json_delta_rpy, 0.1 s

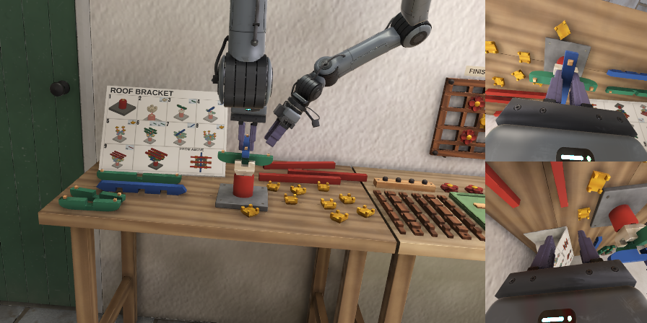R 391 -113 144, 26 46 -85, -87 48 0, 46. L 261 69 179, 0 0 -100, 57 82 0, 19. Base. Camera -670 707 508, 79 -53 -32, -54 -84 7

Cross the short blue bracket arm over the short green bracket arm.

{"left": {"position": {"x": -0.4, "y": 0.6, "z": -1.9}, "grip": 0.00}}
